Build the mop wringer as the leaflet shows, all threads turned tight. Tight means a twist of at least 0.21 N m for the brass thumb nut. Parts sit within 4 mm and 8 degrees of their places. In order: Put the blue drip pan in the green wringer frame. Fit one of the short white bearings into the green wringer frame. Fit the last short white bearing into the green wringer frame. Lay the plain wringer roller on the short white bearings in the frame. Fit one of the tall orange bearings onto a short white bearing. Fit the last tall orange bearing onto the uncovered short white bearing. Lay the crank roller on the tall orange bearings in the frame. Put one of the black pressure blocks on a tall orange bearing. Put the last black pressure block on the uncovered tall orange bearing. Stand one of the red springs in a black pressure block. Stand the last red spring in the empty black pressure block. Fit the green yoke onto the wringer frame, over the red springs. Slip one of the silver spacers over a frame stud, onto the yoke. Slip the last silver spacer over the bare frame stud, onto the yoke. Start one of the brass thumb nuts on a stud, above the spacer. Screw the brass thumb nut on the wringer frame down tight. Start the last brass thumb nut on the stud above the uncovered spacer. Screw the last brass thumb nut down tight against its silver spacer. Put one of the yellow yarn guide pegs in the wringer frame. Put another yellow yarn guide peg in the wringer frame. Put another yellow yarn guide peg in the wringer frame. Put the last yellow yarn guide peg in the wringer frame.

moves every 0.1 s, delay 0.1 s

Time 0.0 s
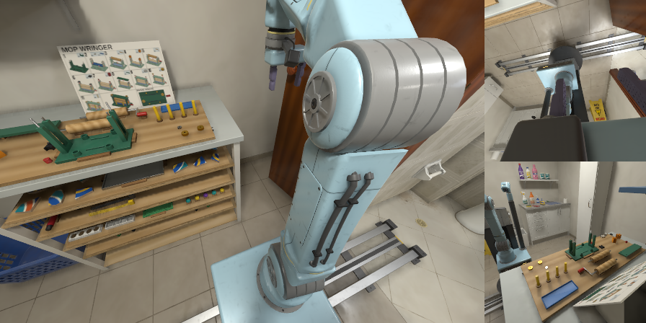C546 R521547370500600501593500536072e531520292

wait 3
Re500496499
hold
R500501500e501492497
Re501490497
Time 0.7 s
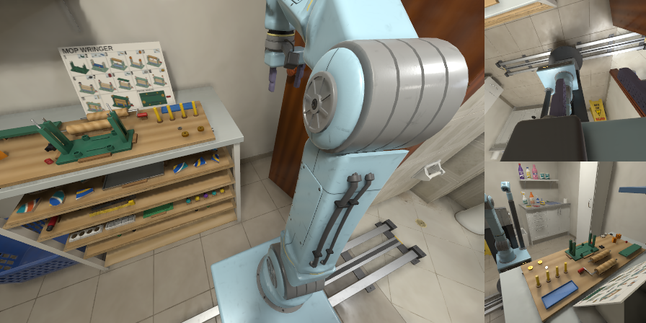C546 R521548370499600501593500536072e531520292

Re500488497
Re500488497
Re501487497
Re501485497
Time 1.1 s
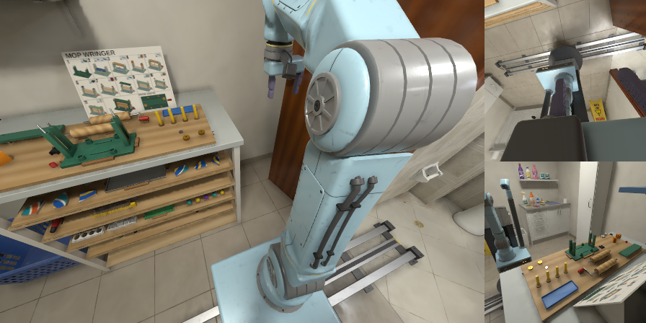C546 R521554370500600501593500536072e531521291

Re500484496
Re500483496
R500500499e501482497
Re501480497
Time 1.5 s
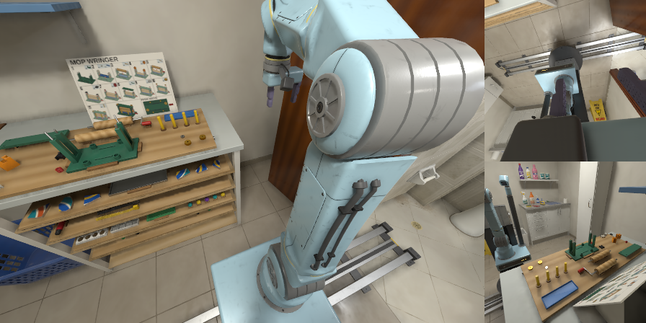C546 R521561370499600501593500536072e531521290

Re500480498
Re500480499
Re500480499
Re500479500
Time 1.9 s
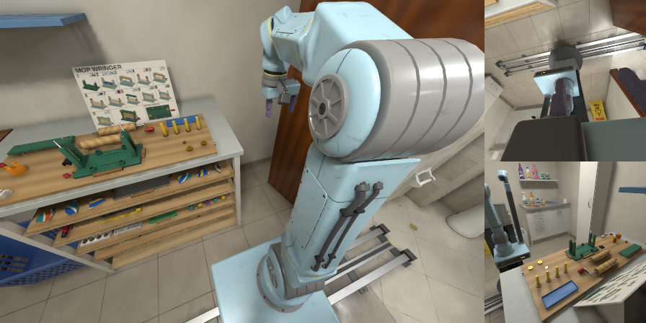C546 R521569370500600501593500536072e531521289

Re500479500
Re500479501
Re500479501
Re500479502
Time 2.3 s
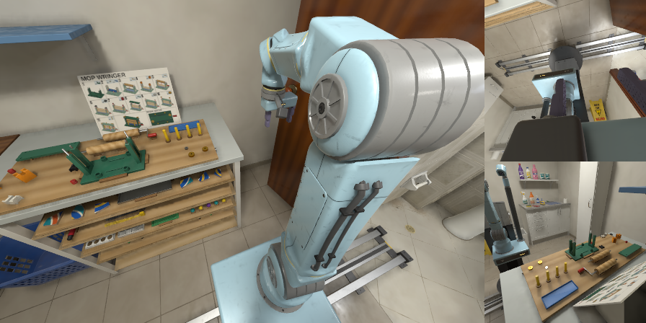C546 R521578370500600501593500536072e531521289

R500500499e499479502
Re499479503
Re499480504
Re499480504
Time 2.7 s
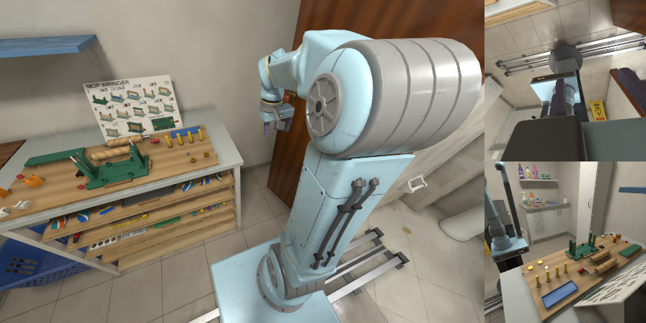C546 R521588370500600501593500536072e531521290

Re499481505
Re499481505
Re499481506
Re499481506
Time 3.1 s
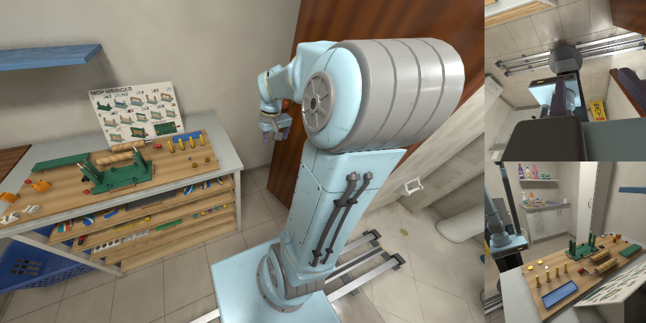C546 R521596370500600501593500536072e531521293

Re499481506
Re499481507
R500500499e499481507
R500499499e499481508
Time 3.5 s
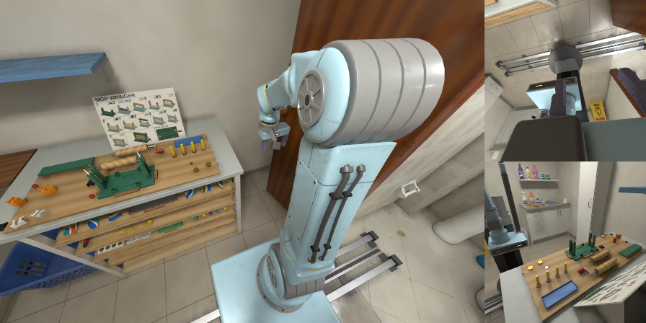C546 R521605370500600501593500536072e530522296

Re499484507
Re499488506
Re499490505
Re499491504
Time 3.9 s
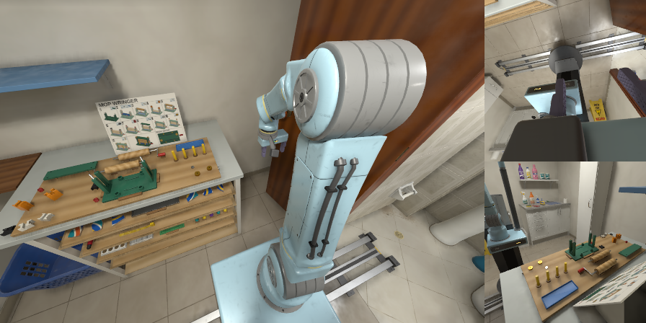C546 R521612370500600501593500536072e530522299

Re499493503
R500499500
Re499495502
hold
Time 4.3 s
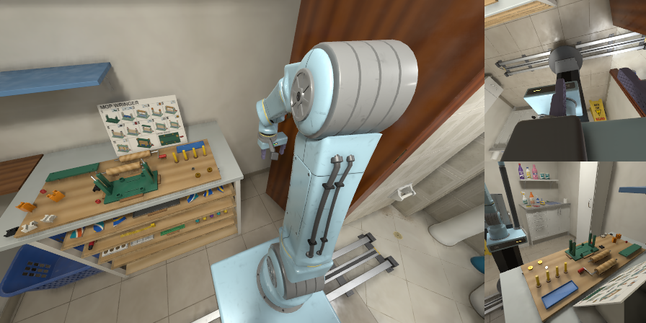C546 R521615370500600501593500536072e529522300

hold
hold
hold
R495492504500499500500
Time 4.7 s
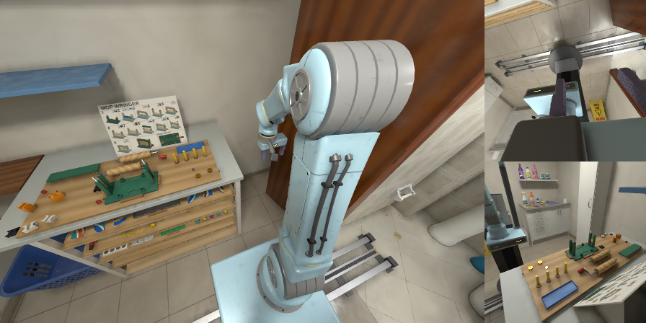C546 R521616370500600501593500536072e529522301

R489487510500498499500
R477492520500494498500
R467502529500490497460
R461509535500485495460
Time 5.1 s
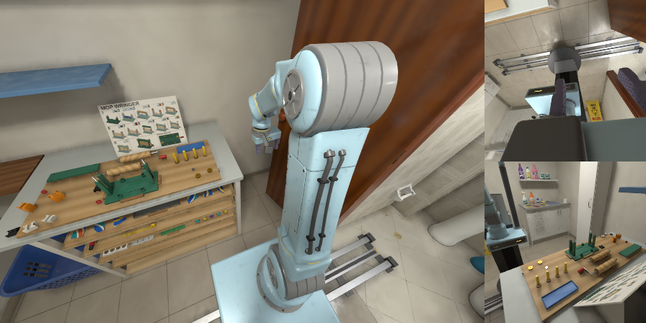C546 R514613376502600501591498542072e527522304

R461512535501481494460
R459513536502478493460
R459513537503477493472
R459513537503477493500
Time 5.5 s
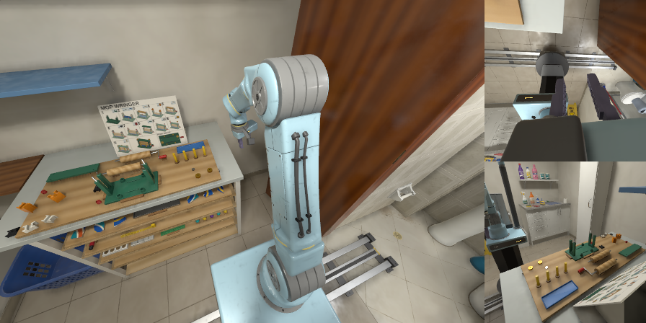C546 R497618391511599504574489566024e518529319

R460513537503478493500
R459513538504478494500
R459513537505477495500
R460514537505477495500
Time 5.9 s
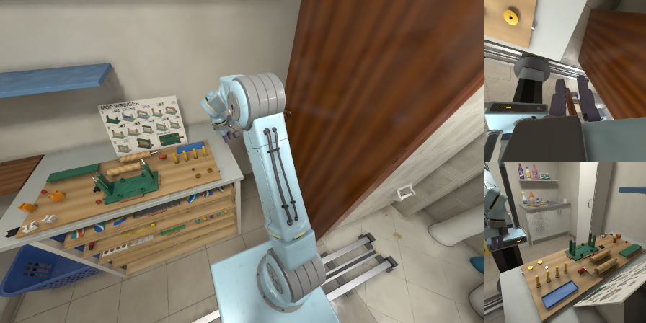C546 R479623407517598514547479586017e507540333

R460515537506478495500
R459517537506477495500
R459518536507477496500
R461521536507477497500
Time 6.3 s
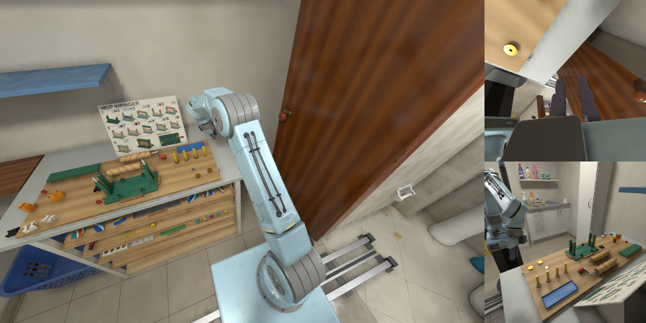C546 R461630423518594528514470594017e496553343

R462524535507477497500
R463529533507477497500
R466534531507478498500
R472539525506482499500
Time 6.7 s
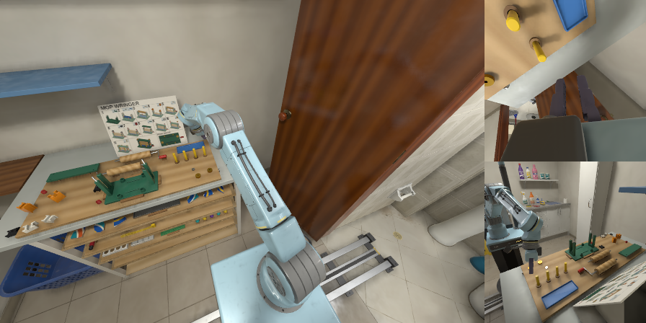C546 R444641437510590541481461590017e487570352

R479541519504487500500
R487535512503493500500
R495524506
R499511501501499501500
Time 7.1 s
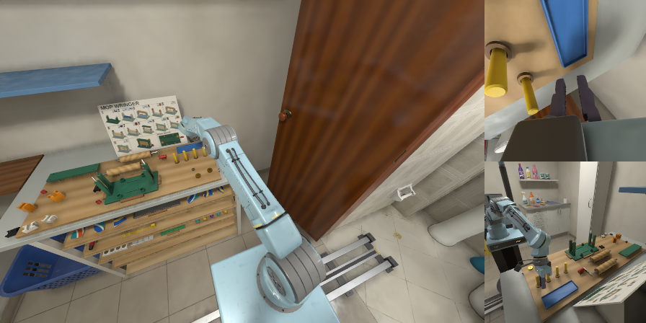C546 R436657444504588547467457584017e482586358

hold
R501500500
hold
R501499500
R507491501
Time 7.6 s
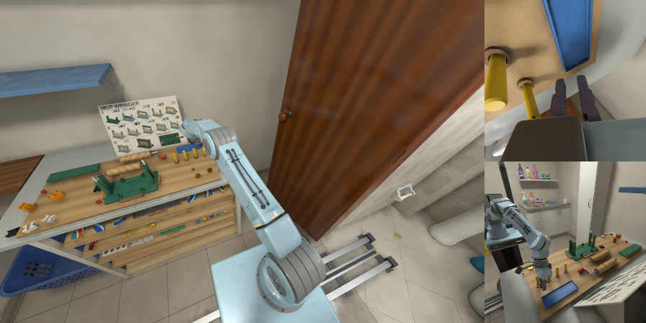C546 R436659444503588548467456583017e481587358

R515482504499500499500
R529481510497500499500
R541488515496501499500
R547496518496501499500
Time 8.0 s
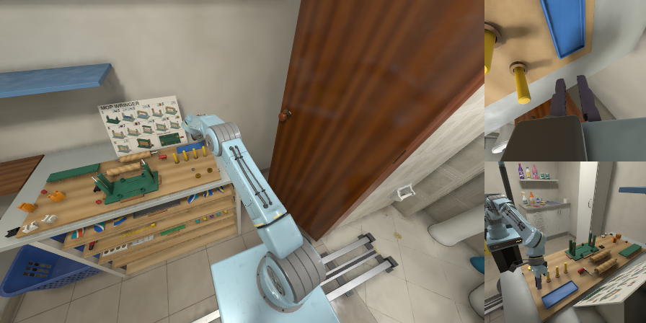C546 R443653446504589546466458584017e486583360

R544501517497500499500
R531507512498500499500
R518510507
R506507502
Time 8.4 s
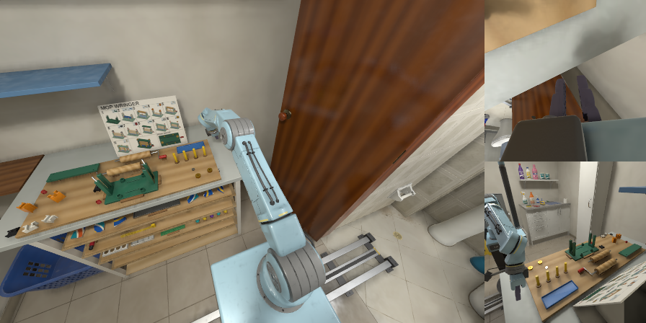C546 R461653453506591542467462586017e496582364

R503502501
R501499500500500500500
R500500500
B500501500
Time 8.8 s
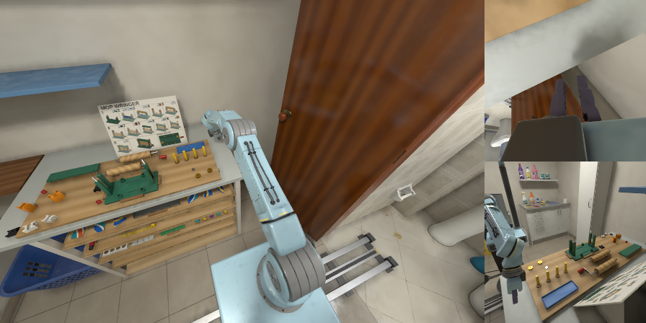C546 R463655454506591542466462586017e497583365

B500507500
B500518500
B500532500
B500544500
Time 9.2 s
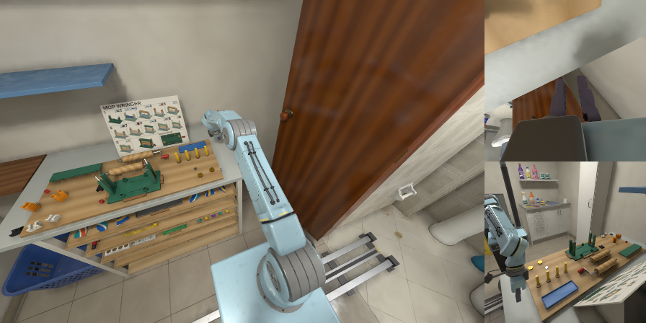C546 R462655454506591542466462586017e498583365

B500553500
B500558500
B500561500
B500560500
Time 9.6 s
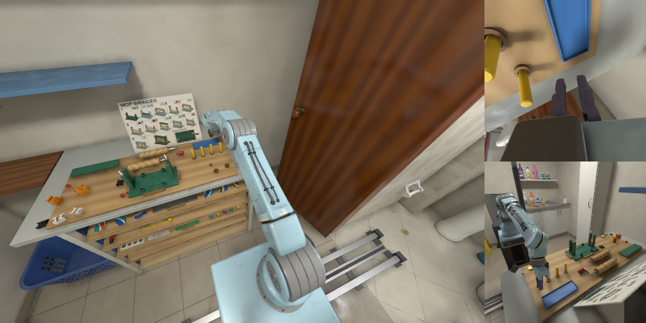C546 R462655454506591542466462586017e500583366

B500555500
B500546500
B499537500
B499525500
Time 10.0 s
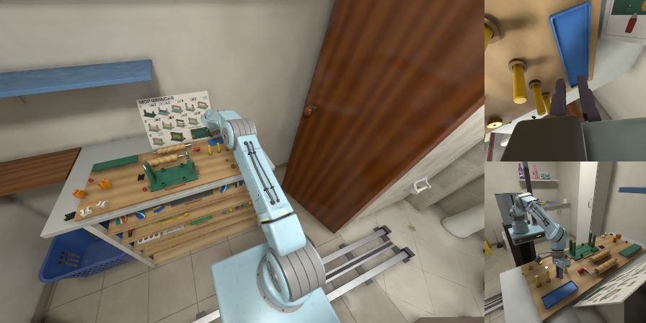C546 R463655454506591542466462586017e499583366

B501512500
hold
hold
hold
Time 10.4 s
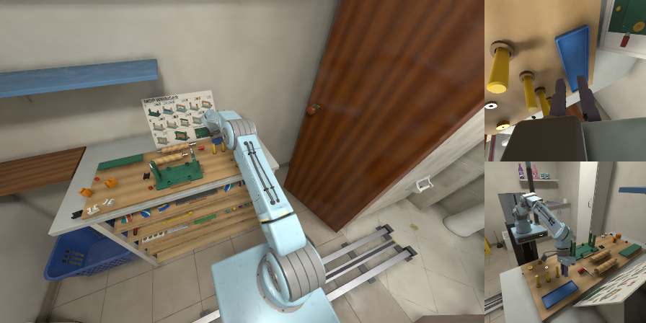C546 R463655454506591542466462586017e497583365

hold
hold
hold
R507492502
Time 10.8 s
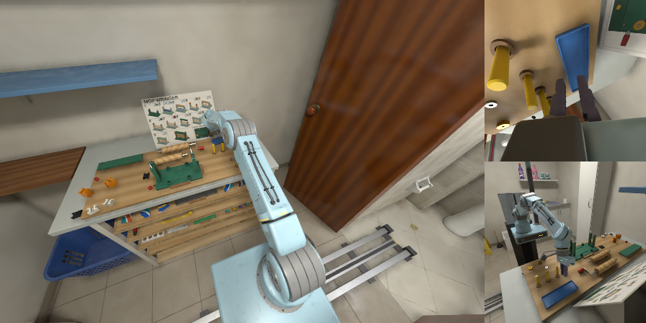C546 R462655454506591542466462586017e497583365

R517486505499500500500
R531492511498500499500
R542505516496500499500
R545513518496500499500
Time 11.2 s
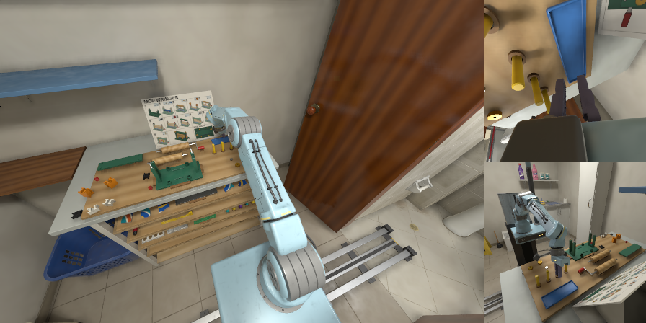C546 R472652457507591540466464587017e502582366

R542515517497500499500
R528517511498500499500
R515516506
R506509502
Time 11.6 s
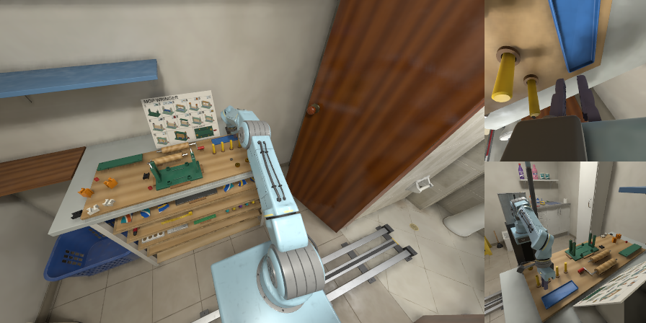C546 R487659463508593536466469589017e510589371

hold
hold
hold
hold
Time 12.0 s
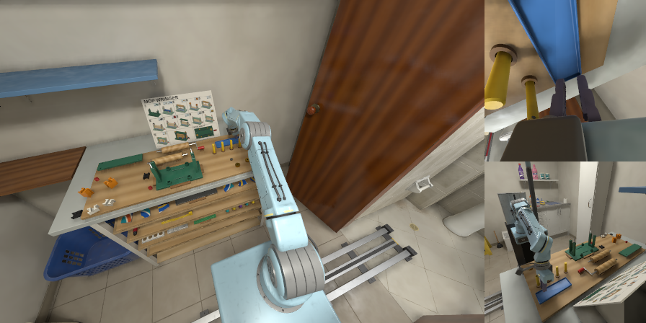C546 R488660464508593536466469588017e511590372

hold
R499500497496500500540
R499501493493500501540
R498502490491500503540
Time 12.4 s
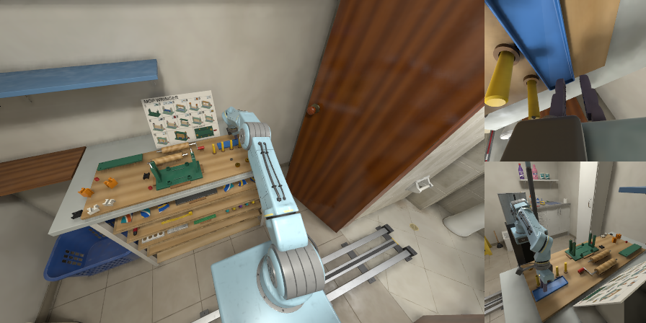C546 R488660463508594533465472590026e511591372

R498501487489500503537
R498501486488500503500
R498502486487499503500
R498503487487499503500
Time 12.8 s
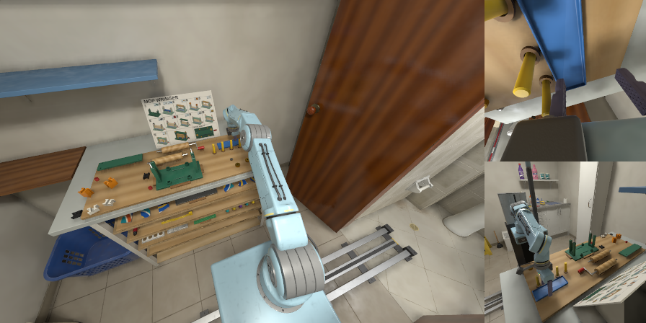C546 R487661457504598517466485593069e512593373

R497504488489499502500
R498505490491499501500
R499505493494499501500
R499507497496500501500
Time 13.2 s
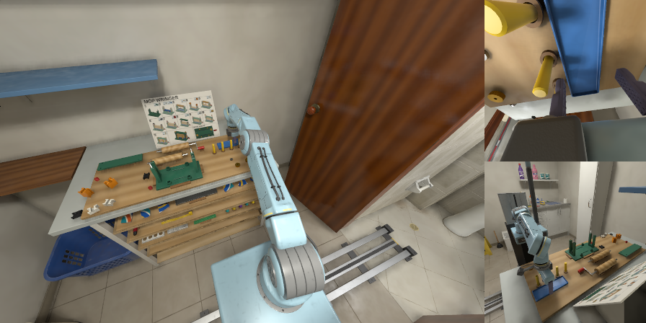C546 R486663453501600502465499594069e511600375

R500506499
R500508501
R500508501
R499507501
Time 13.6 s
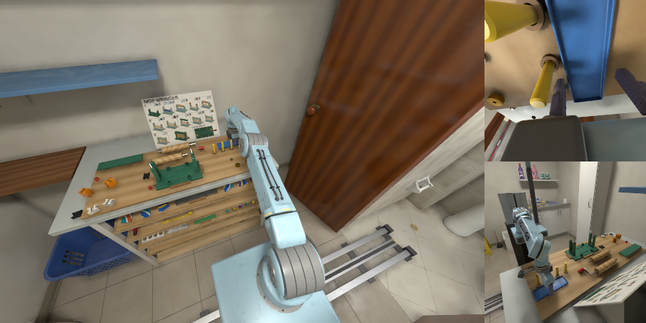C546 R486666452500600500465500594069e511605375

R499506502
hold
hold
R500499500
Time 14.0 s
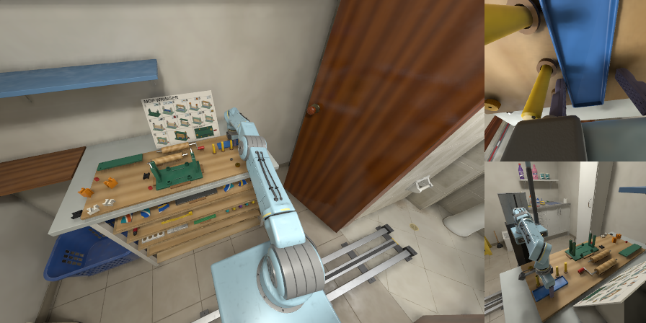C546 R486668453500600499465501594069e510608376

R500500500500500500483
hold
hold
hold
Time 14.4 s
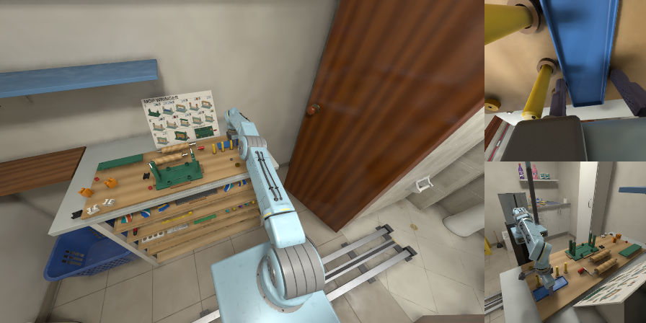C546 R486668453500600499465501594058e510608376

hold
hold
hold
R500500500500500500490
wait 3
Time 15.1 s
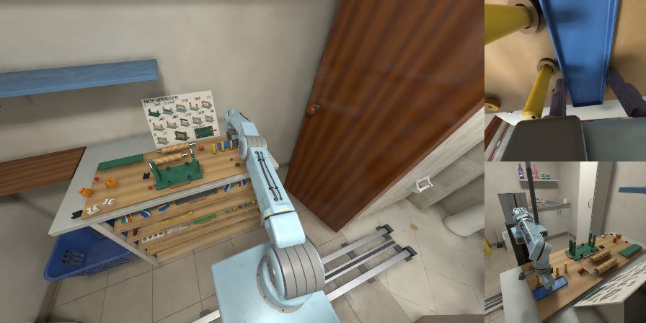C546 R486668453500600499465501594057e510608376

hold
R500487500
R500473501
R500462501
R499460499
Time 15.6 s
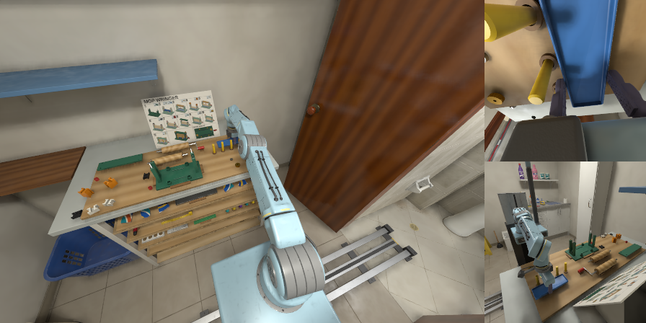C546 R486664453500600499465501594057e509606375

R494458494
R487460488
R481469481
R476478476
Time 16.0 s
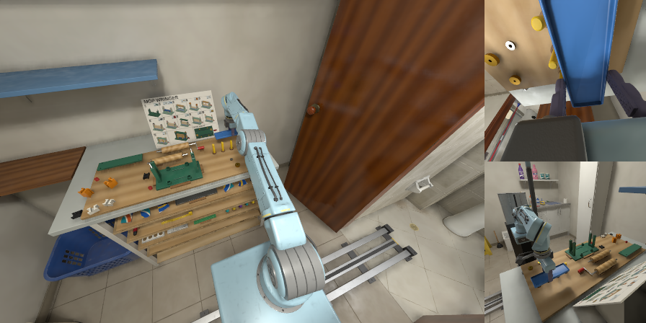C546 R483645450500600500465500594057e508597373

R473481472501500500500
R468482468
R464483464501500501500
R461484463
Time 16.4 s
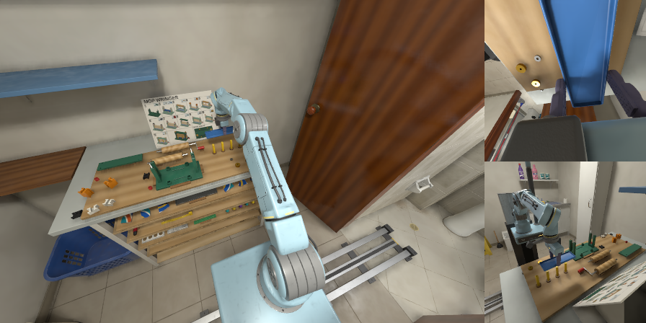C546 R472636439500600500465500594057e506577365

R462484463
R462485463501500500500
R462485463
R462485463501500501500e488482480
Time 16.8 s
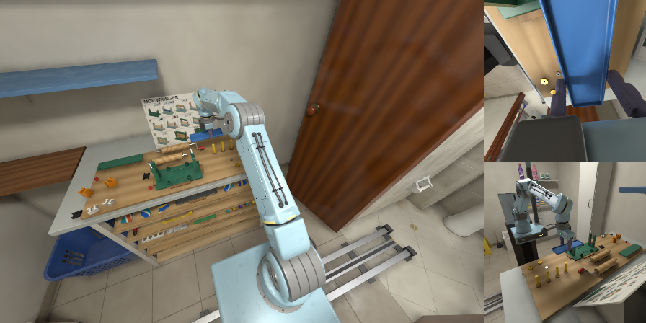C546 R455629422500600502465498594057e500564355

R462485464e488485481
R463484463e485487481
R463486463501500500500
R462489463
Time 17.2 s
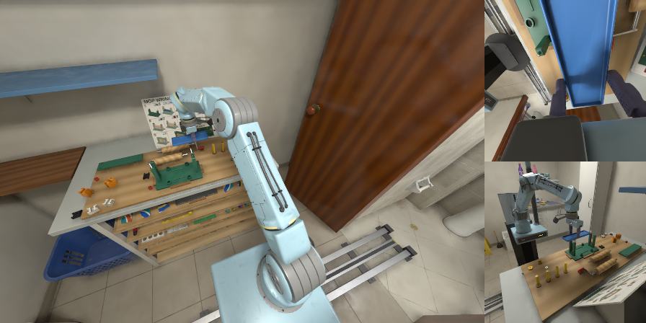C546 R439623406499600503465497594057e494557346

R463493464
R467503468
R475514476
R487527487
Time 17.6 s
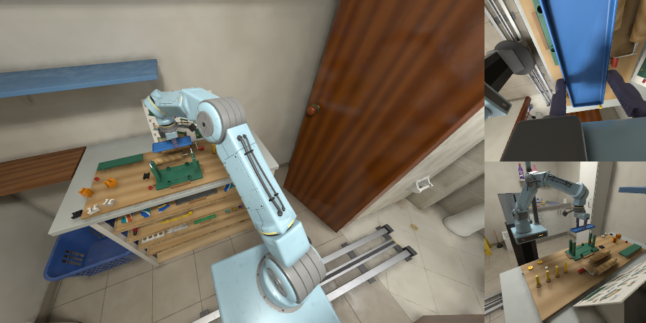C546 R423620390499600503465496593057e486554339

R496532495
R500528499
R500519500
hold
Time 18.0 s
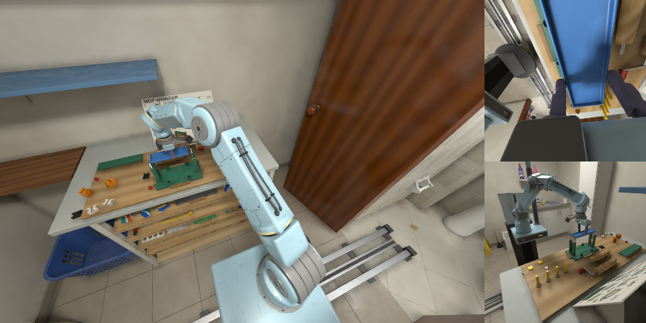C546 R420632386499600503465497594057e483557339

R501502500
R501499500501500500500
hold
hold
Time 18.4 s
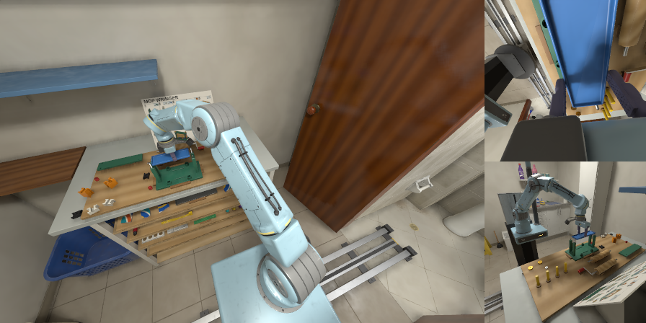C546 R420635387499600504465496594057e483558340

R500500500
R500502500
R500504501
R501505501
R501505500500500501500
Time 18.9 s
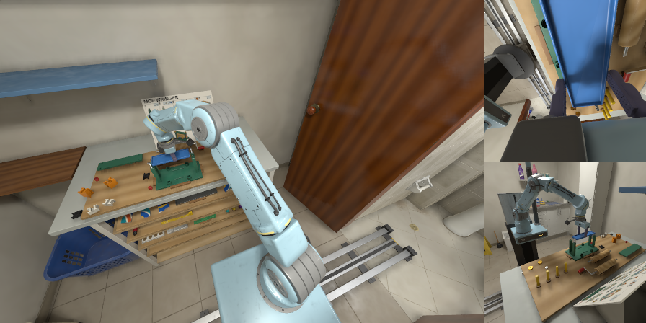C546 R420635387499600504465496593057e483558340

R500506499
R500506500
R500506500
R500505500
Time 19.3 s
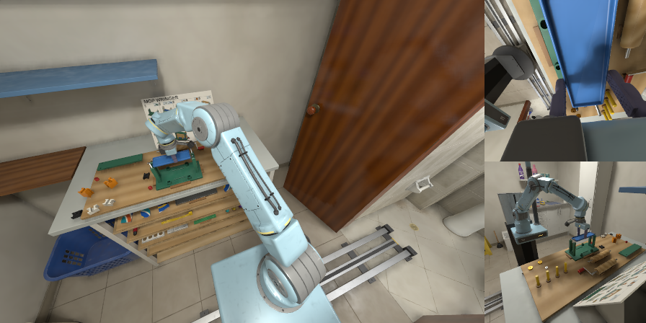C546 R420638387498600504465496593057e483558340

R500505500
R500505500
hold
hold
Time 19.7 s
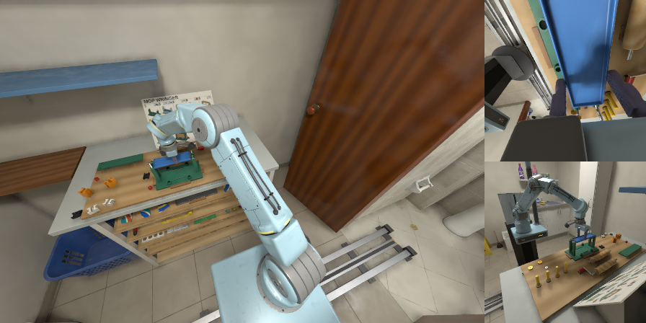C546 R420640387498600504465496593057e483559341

hold
R500509500
R500519500
R500525500
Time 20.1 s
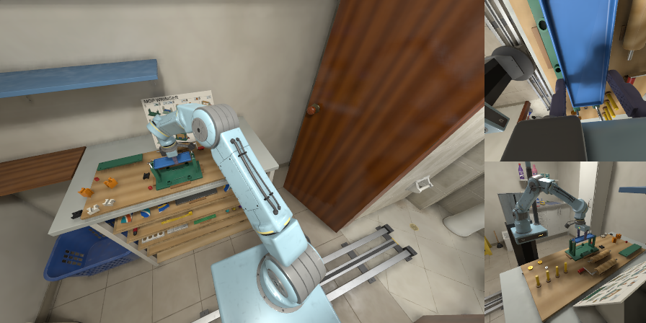C546 R420642387498600504465496593057e483560341

R500524500
R500525499
R500525500
R500525500
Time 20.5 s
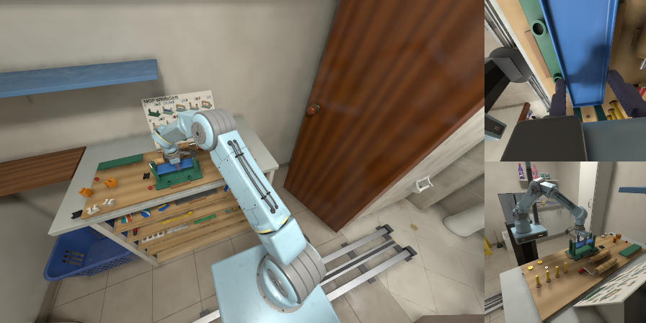C546 R420653387498600504465496594057e481564344

R500525500
R500521500
R500516500
R500508500
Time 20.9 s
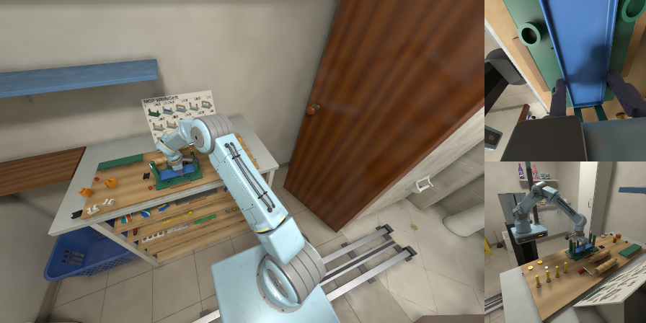C546 R420663387498600504465496594057e479569346

hold
hold
R500500500
hold
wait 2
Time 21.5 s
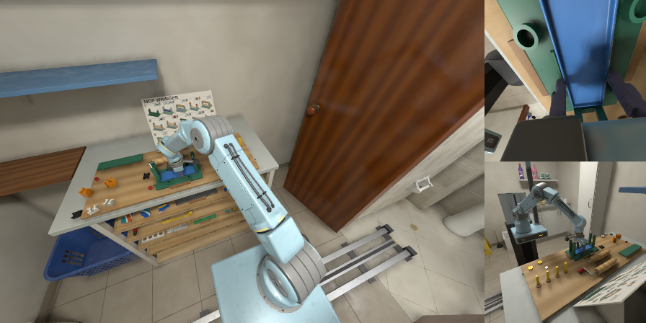C546 R420665387498600504465496594057e478570347

R500500500500500500510
R500500500500500500508
hold
hold
